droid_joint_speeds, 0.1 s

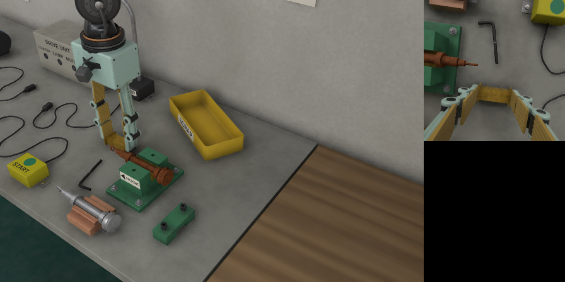R joints -52 48 109 0 23 -38, 479 583 839, 0 0 -100, -100 0 0, 69. Torso joints 165. Camera 1135 33 1482, -45 64 -62, 82 58 1

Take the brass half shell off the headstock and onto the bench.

[0.00, 0.00, 0.01, 0.00, -0.01, -0.01, 0.54, 0.000]
